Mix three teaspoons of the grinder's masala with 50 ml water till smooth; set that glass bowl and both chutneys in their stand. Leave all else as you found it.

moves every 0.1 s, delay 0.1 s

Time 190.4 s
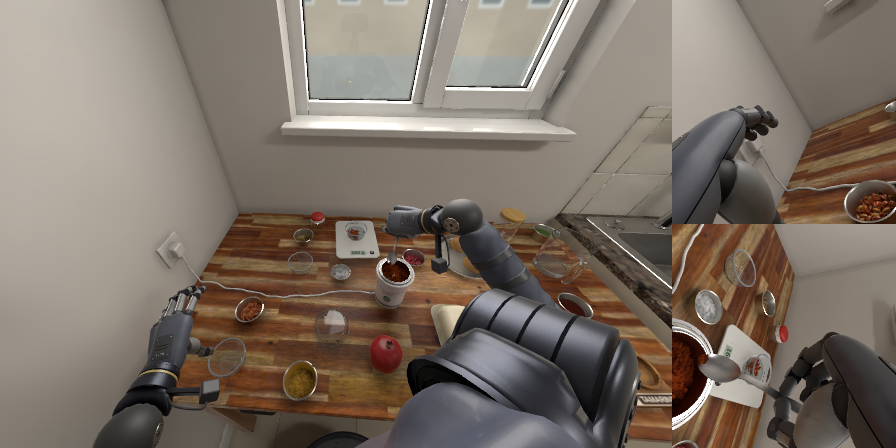C541 R543612366518582555405499531000t518536606i519554608m507544565r490542558l479541553e601608280 L423626310498576565524564427096t515523617i521383617m504383618r487382615l473388597e427632185 E463541

hold
hold
hold
hold
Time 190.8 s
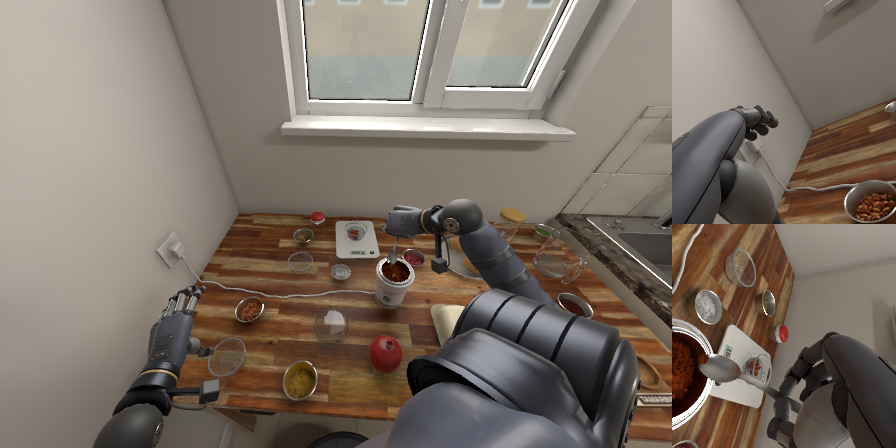C541 R543612366518582555405499531000t518536606i519554608m507544565r490542558l479541553e601608280 L423626310498576565524564427096t515523617i521383617m504383618r487382615l473388597e427632185 E463541

hold
hold
hold
hold
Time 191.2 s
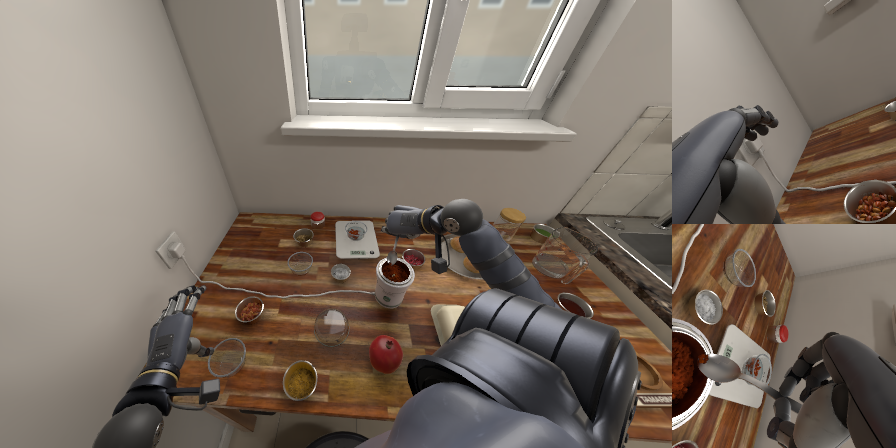C541 R543612366518582555405499531000t518536606i519554608m507544565r490542558l479541553e601608280 L423626310498576565524564427096t515523617i521383617m504383618r487382615l473388597e427632185 E463541

hold
hold
hold
hold
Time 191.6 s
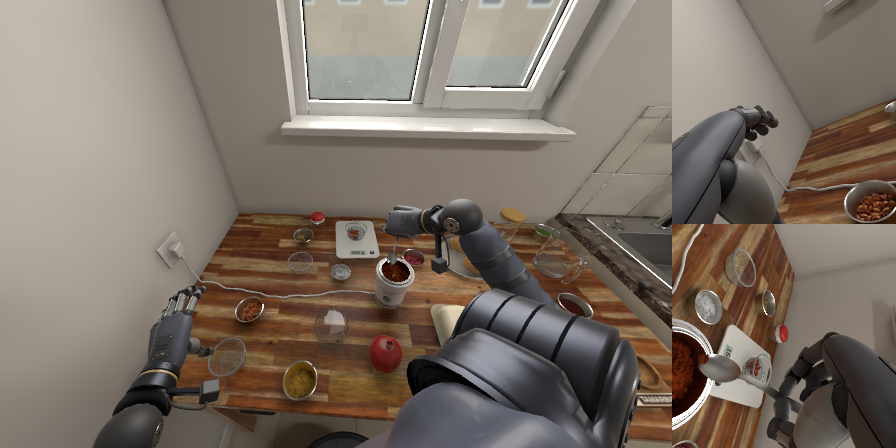C541 R543612366518582555405499531000t518536606i519554608m507544565r490542558l479541553e601608280 L423626310498576565524564427096t515523617i521383617m504383618r487382615l473388597e427632185 E463541

hold
hold
hold
hold
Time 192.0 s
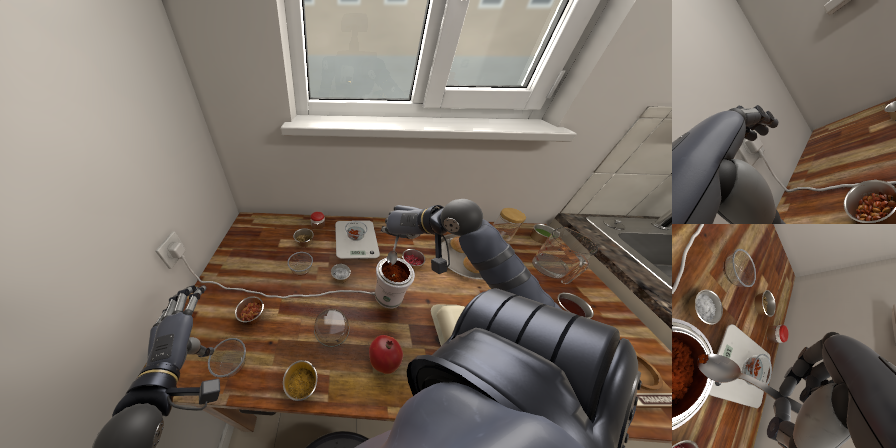C541 R543612366518582555405499531000t518536606i519554608m507544565r490542558l479541553e601608280 L423626310498576565524564427096t515523617i521383617m504383618r487382615l473388597e427632185 E463541

hold
hold
hold
hold
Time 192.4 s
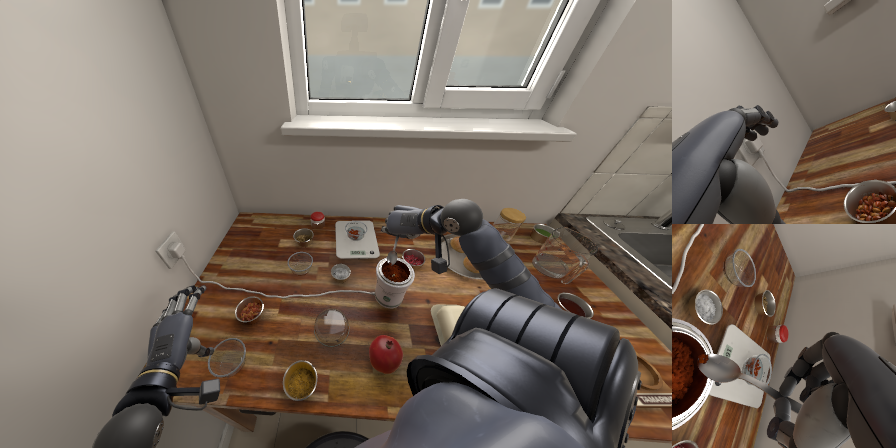C541 R543612366518582555405499531000t518536606i519554608m507544565r490542558l479541553e601608280 L423626310498576565524564427096t515523617i521383617m504383618r487382615l473388597e427632185 E463541

hold
hold
hold
hold
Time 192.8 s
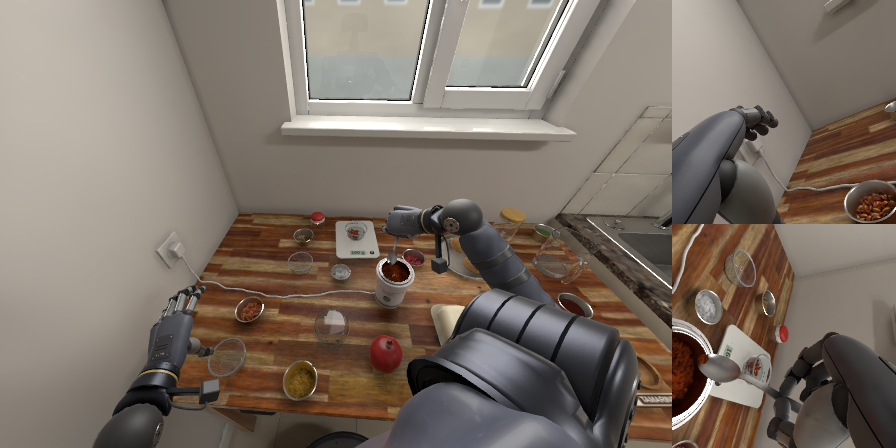C541 R543612366518582555405499531000t518536606i519554608m507544565r490542558l479541553e601608280 L423626310498576565524564427096t515523617i521383617m504383618r487382615l473388597e427632185 E463541

hold
hold
hold
hold
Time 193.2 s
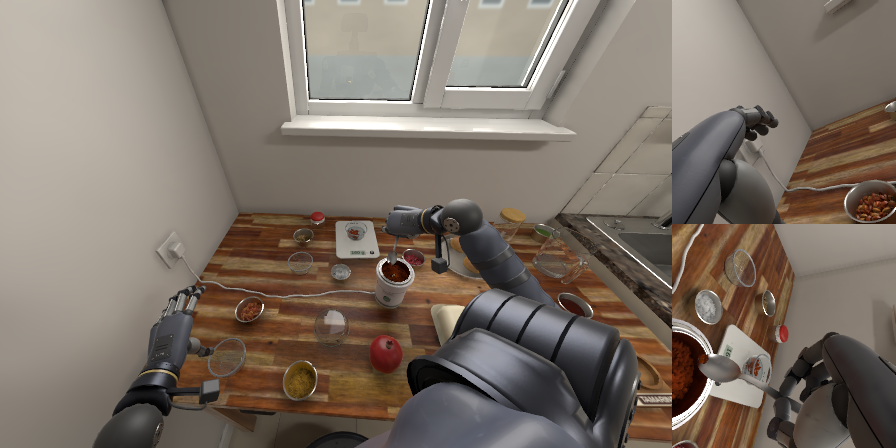C541 R543612366518582555405499531000t518536606i519554608m507544565r490542558l479541553e601608280 L423626310498576565524564427096t515523617i521383617m504383618r487382615l473388597e427632185 E463541

hold
hold
hold
hold
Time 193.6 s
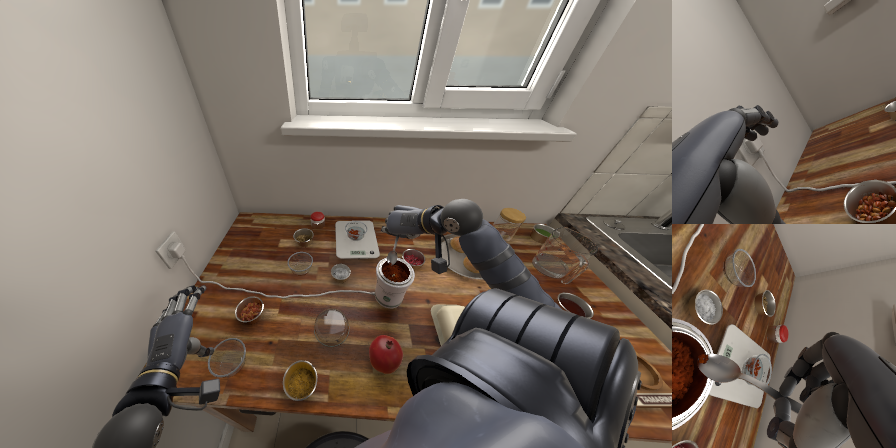C541 R543612366518582555405499531000t518536606i519554608m507544565r490542558l479541553e601608280 L423626310498576565524564427096t515523617i521383617m504383618r487382615l473388597e427632185 E463541

hold
hold
hold
hold
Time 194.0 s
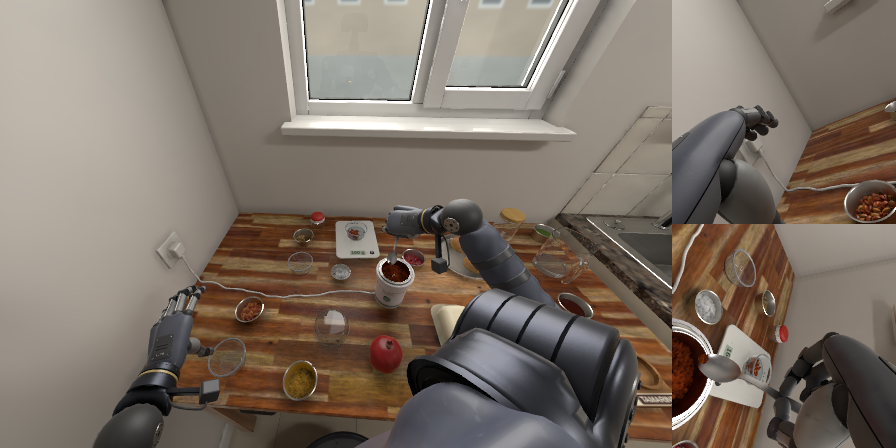C541 R543612366518582555405499531000t518536606i519554608m507544565r490542558l479541553e601608280 L423626310498576565524564427096t515523617i521383617m504383618r487382615l473388597e427632185 E463541

hold
hold
hold
hold
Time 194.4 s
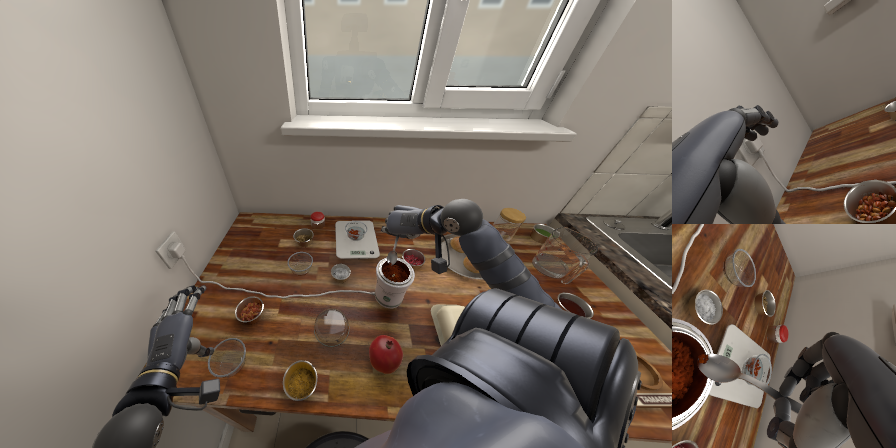C541 R543612366518582555405499531000t518536606i519554608m507544565r490542558l479541553e601608280 L423626310498576565524564427096t515523617i521383617m504383618r487382615l473388597e427632185 E463541

hold
hold
Rt499504498i501495497
hold
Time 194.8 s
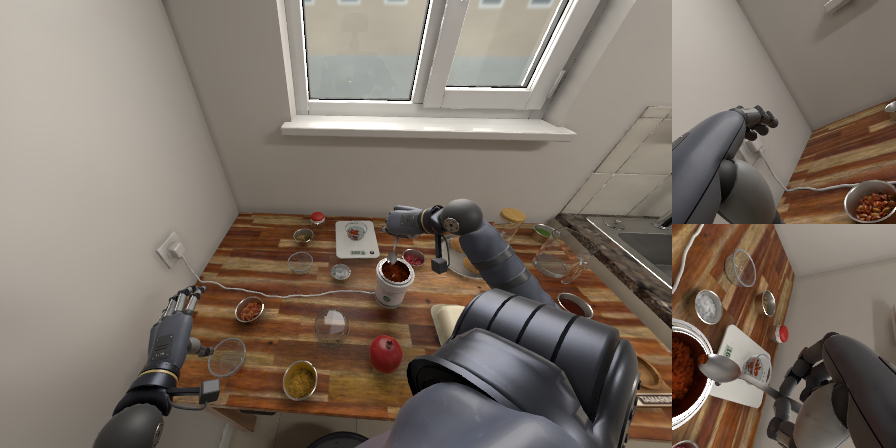C541 R543612366518582555405499531000t518536606i519554608m507544565r490542558l479541553e601608280 L423626310498576565524564427096t515523617i521383617m504383618r487382615l473388597e427632185 E463541

hold
hold
hold
hold
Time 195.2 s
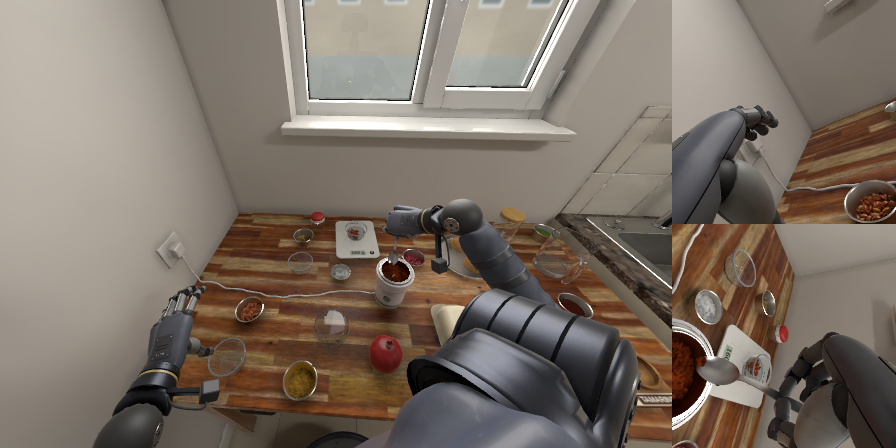C541 R543612366518582555405499531000t518536606i519554608m507544565r490542558l479541553e601608280 L423626310498576565524564427096t515523617i521383617m504383618r487382615l473388597e427632185 E463541

hold
hold
hold
hold
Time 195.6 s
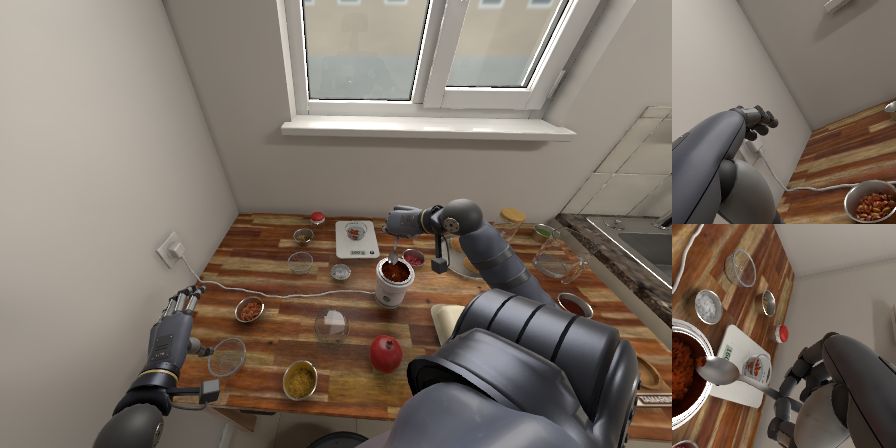C541 R543612366518582555405499531000t518536606i519554608m507544565r490542558l479541553e601608280 L423626310498576565524564427096t515523617i521383617m504383618r487382615l473388597e427632185 E463541

hold
R498500500500496500500
R496499499500492499500
R494499498501488499500
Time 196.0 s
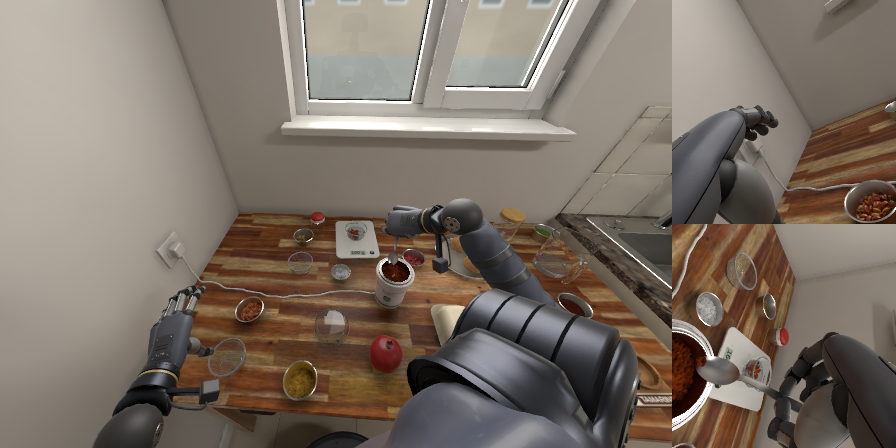C541 R543612366515582555404500528000t518536606i519554608m507544565r490542558l479541553e601608280 L423626310498576565524564427096t515523617i521383617m504383618r487382615l473388597e427632185 E463541

R493501497501485499500
R492505497500484499500
R492509498500485499500
R495514499500490499500
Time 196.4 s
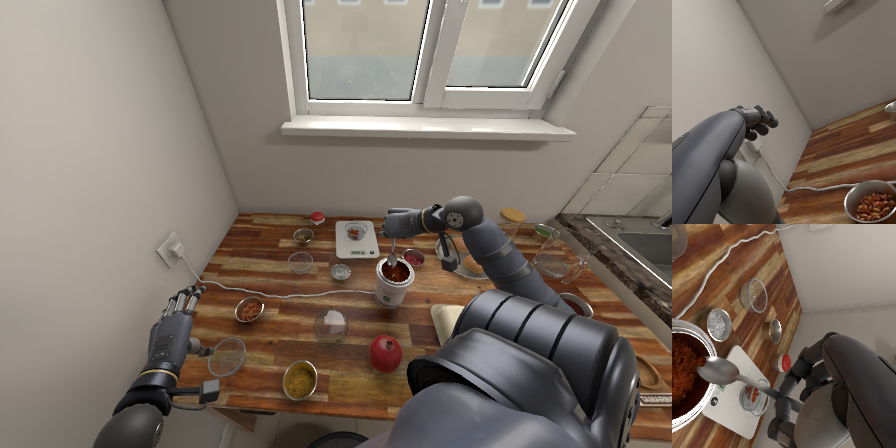C541 R539613365505581558400501506000t518536606i519554608m507544565r490542558l479541553e603606281 L423626310498576565524564427096t515523617i521383617m504383618r487382615l473388597e427632185 E463541

R499518500
R500519500
R500516499
R500515499499500500500
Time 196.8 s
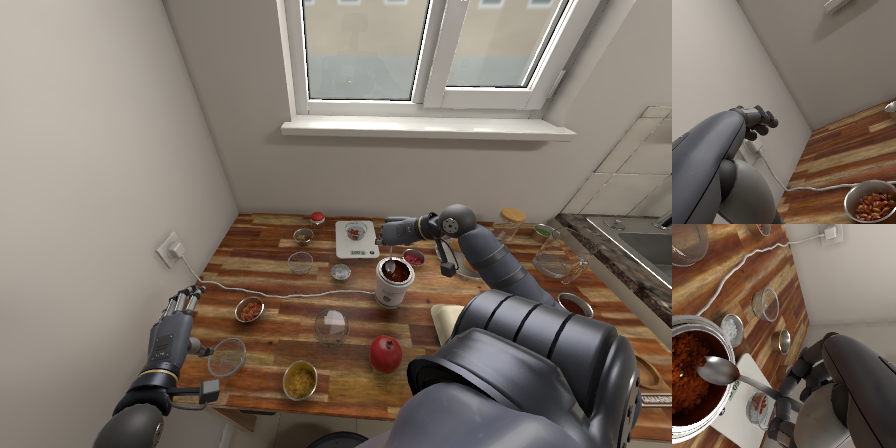C541 R538620365502581558400502500000t518536606i519554608m507544565r490542558l479541553e603606280 L423626310498576565524564427096t515523617i521383617m504383618r487382615l473388597e427632185 E463541

R500514501498500500500
R500513502497500500500
R500511502495500500500
R500509502492500500500
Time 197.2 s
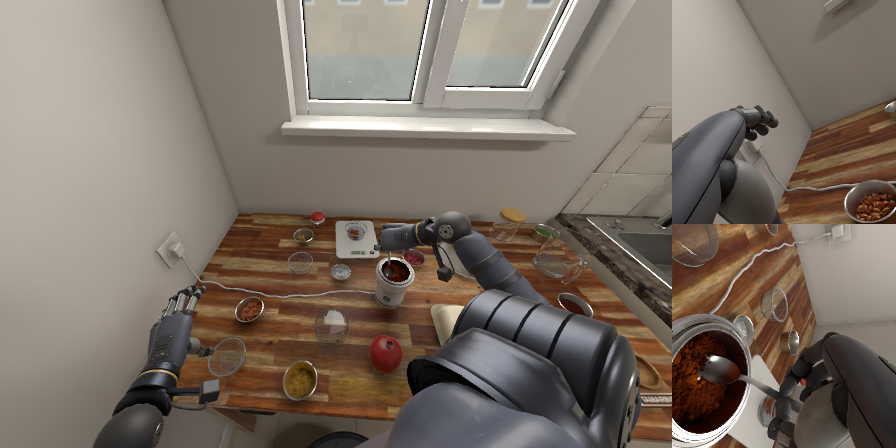C541 R538626365502583556400502500000t518536606i519554608m507544565r490542558l479541553e602608278 L423626310498576565524564427096t515523617i521383617m504383618r487382615l473388597e427632185 E463541

R500507502490500500500
R500506502489500500500
R500506501489500500500
R501506499490500500500
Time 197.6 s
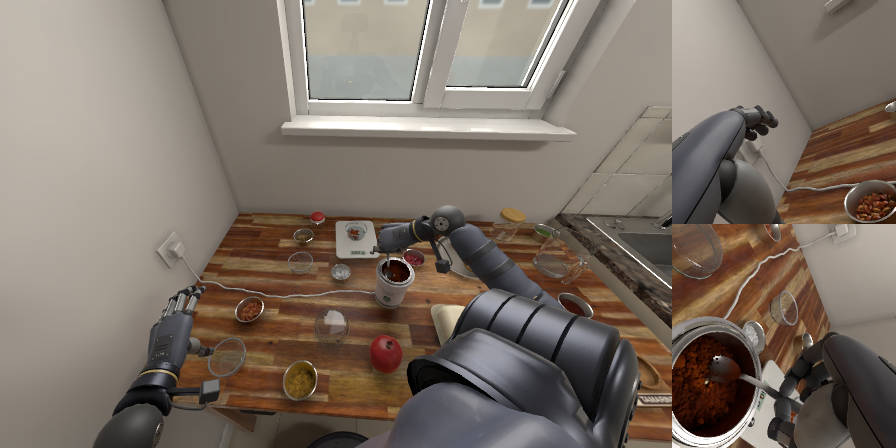C541 R538629366502590544400502500000t518536606i519554608m507544565r490542558l479541553e602605284 L423626310498576565524564427096t515523617i521383617m504383618r487382615l473388597e427632185 E463541

R500504497492500500500
R500503496494500500500
R500503496496500500500
R500502497497500501500
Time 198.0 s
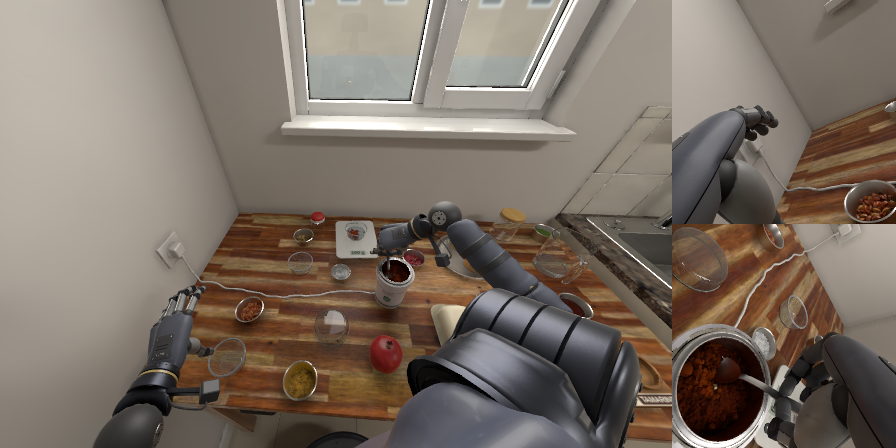C541 R538632364502595532400502500000t518536606i519554608m507544565r490542558l479541553e603603288 L423626310498576565524564427096t515523617i521383617m504383618r487382615l473388597e427632185 E463541

R500502498497500501500
R500501500495500500500
R500500502493500500500
R500500505492500500500
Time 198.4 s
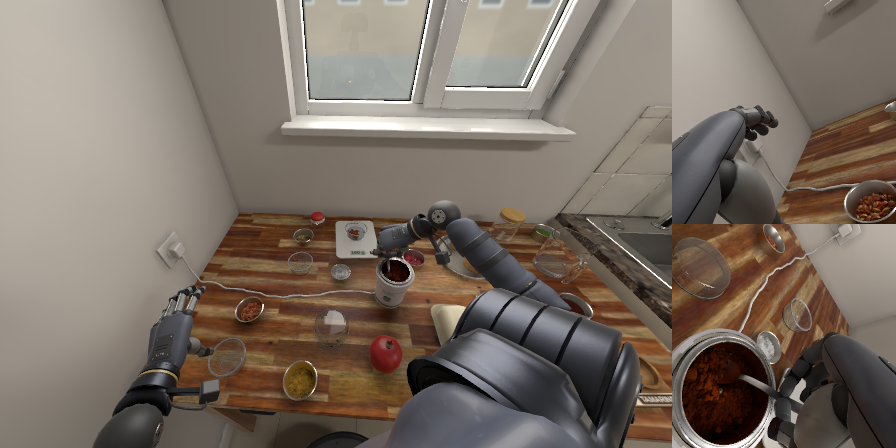C541 R538633364501597525400501500000t518536606i519554608m507544565r490542558l479541553e603603289 L423626310498576565524564427096t515523617i521383617m504383618r487382615l473388597e427632186 E463541

R500501506490500500500
R500501506487500500500
R500501507484500500500
R500501507484500501500
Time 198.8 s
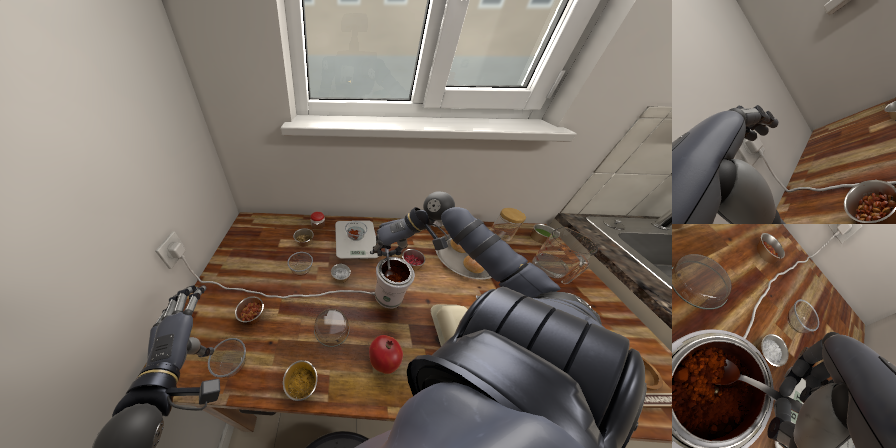C541 R538633365501599511400501500000t518536606i519554608m507544565r490542558l479541553e602599297 L423626310498576565524564427096t515523617i521383617m504383618r487382615l473388597e427632185 E463541

R500501507484500501500
R500500507484500500500
R500499507484500500500
R500498506487500500500
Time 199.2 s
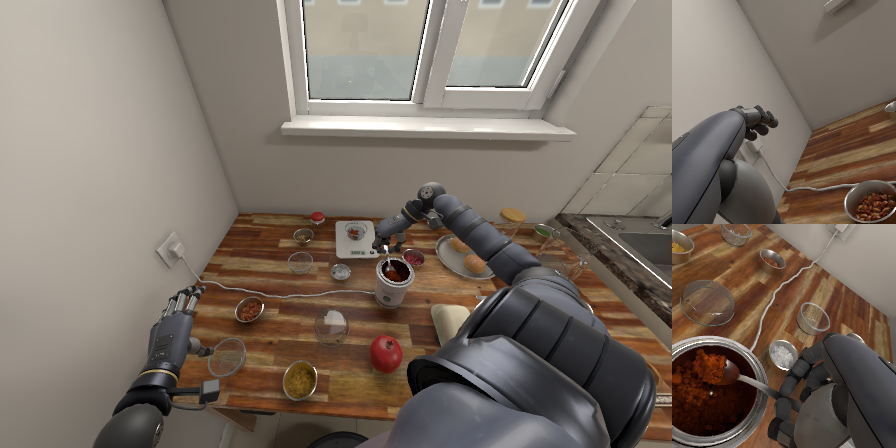C541 R538633367500599484400500500000t518536606i519554608m507544565r490542558l479541553e598594308 L423626310498576565524564427096t515523617i521383617m504383618r487382615l473388597e427632185 E463541

R500496505491500500500
R500497503495501500500
hold
hold
